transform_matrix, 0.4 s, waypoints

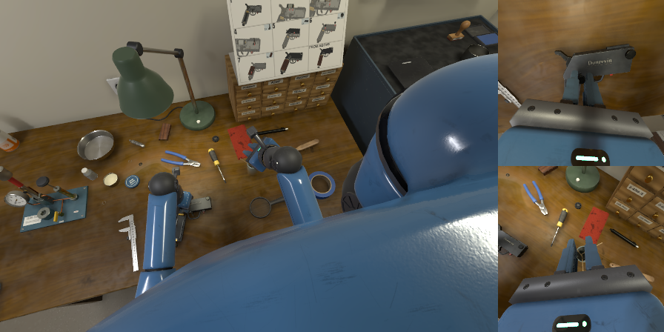R 434 -227 205, 69 8 -71, 37 -89 25, 19. L 418 60 51, 1 0 -100, -61 -80 0, 14. Base. Head -29 63. Camera 85 -31 872, 40 -22 -89, -48 -88 0
right matrix: 0.617 0.370 0.694 0.434 0.441 -0.893 0.084 -0.227 0.652 0.254 -0.715 0.205; gripper: 0.019
left matrix: 0.795 -0.606 0.010 0.418 -0.606 -0.795 -0.002 0.060 0.009 -0.004 -1.000 0.051; gripper: 0.014
base: 0.000 0.000 0.000
head: -0.505 1.098

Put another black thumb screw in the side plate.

left matrix: 0.795 -0.606 0.003 0.416 -0.606 -0.795 0.001 0.061 0.001 -0.002 -1.000 0.049; gripper: 0.012
head: -0.504 1.098
